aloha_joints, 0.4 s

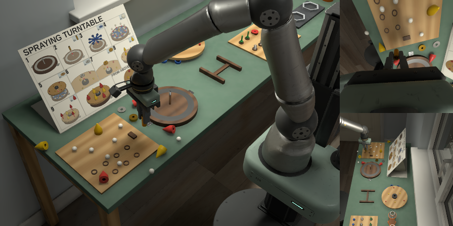R joints 45 16 -12 112 4 52 -49, 293 -368 118, 0 0 -100, -17 -98 0, 15. Torso joints 356. Camera 882 282 978, -53 -49 -69, -68 73 1
[0.791, 0.277, -0.206, 1.959, 0.071, 0.910, -0.860, 0.14, 0.356]

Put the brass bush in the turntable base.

[0.943, 0.201, -0.287, 1.978, 0.066, 0.972, -1.087, 0.11, 0.356]
